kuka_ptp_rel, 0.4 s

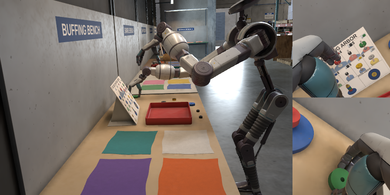R joints 70 23 -27 56 30 -60 8, 965 -332 21, -1 -1 -100, 100 0 -1, 47, tips 21 23 153, 30 91 155, 6 91 154. L joints 85 32 -39 106 42 -104 42, 776 151 376, 0 0 -100, -100 0 0, 119, tips 22 14 152, 30 -130 154, 6 -130 154. Torso joints 489. Base. Camera 614 2005 586, 10 -96 -24, -99 -9 -5

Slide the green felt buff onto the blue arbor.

R: PTP_REL {A1 0.12, A2 0.18, A3 0.08, A4 0.64, A5 0.02, A6 -0.68, A7 0.16}
R: GRIP(32.4)
